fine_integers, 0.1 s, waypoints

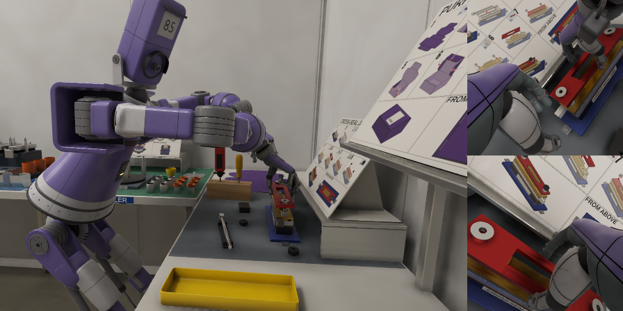R 577 44 112, 0 0 -100, 100 1 0, 51, tips 15 13 124, 24 79 125, 6 79 125, -10 40 60. L 512 201 192, 0 0 -100, -91 42 0, 42, tips 15 -18 124, 24 -75 125, 7 -75 125, -10 -40 66. Base. Camera 469 -887 382, -6 99 -16, 100 7 2
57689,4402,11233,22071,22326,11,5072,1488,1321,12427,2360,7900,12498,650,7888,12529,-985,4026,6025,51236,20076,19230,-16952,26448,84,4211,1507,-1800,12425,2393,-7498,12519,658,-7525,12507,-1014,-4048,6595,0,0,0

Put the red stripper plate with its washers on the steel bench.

57689,4402,13233,21910,22497,-52,3631,1608,3333,12074,2269,6902,12351,646,6751,12330,-986,4075,5912,51227,20074,19228,-16952,26446,84,4132,1516,-1782,12427,2391,-7503,12517,656,-7531,12504,-1013,-4050,6603,-38,-2,0
